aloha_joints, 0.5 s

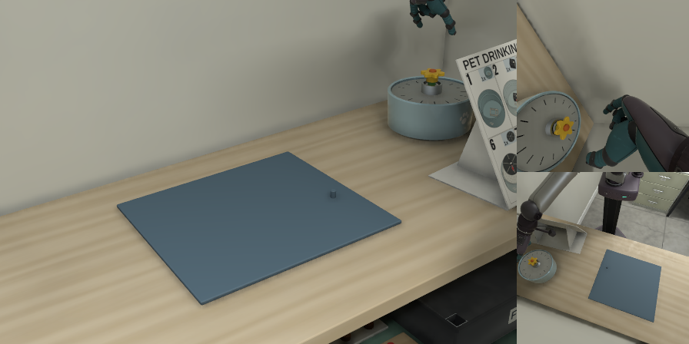R joints 20 56 -14 57 5 22 -34, 721 -364 251, -2 -49 -87, 100 -4 0, 54, tips 15 0 124, 15 94 126, 6 43 74, -10 40 66, -21 39 59. Torso joints 781. Base. Camera -167 859 636, 71 -54 -45, -63 -78 -5
[0.344, 0.981, -0.238, 0.994, 0.095, 0.386, -0.599, 0.56, 0.015, 0.000, 0.124, 0.015, 0.094, 0.126, 0.006, 0.043, 0.074, -0.010, 0.040, 0.066, -0.021, 0.039, 0.059, 0.781, 0.000, 0.000, 0.000]

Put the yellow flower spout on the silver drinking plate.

done
